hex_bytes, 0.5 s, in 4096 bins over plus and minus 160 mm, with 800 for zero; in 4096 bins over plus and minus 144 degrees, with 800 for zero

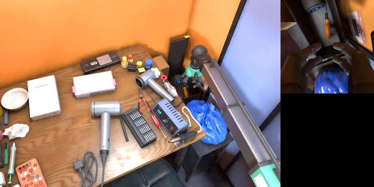R 301 1082 884, 0 100 0, 100 0 4, 25, tips 18 -20 146, 18 21 147, -18 20 147, -18 -21 147. Camera 1236, 1 80 60, 100 -1 0

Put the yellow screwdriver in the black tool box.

8007FC581800800800CE0800800800800800800800800800800800800
